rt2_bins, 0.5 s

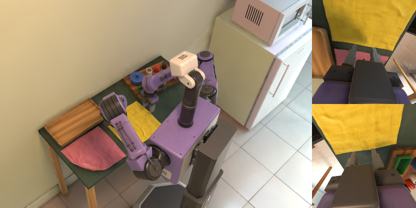R 370 -196 72, 0 0 -100, 98 -22 0, 44. L 416 16 72, 0 0 -100, -98 22 1, 44. Base. Camera -311 875 1672, 32 -54 -78, -81 -58 7

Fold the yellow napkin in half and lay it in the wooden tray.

0 128 126 93 129 127 132 135 127 129 92 128 128 130 137 128 128 128
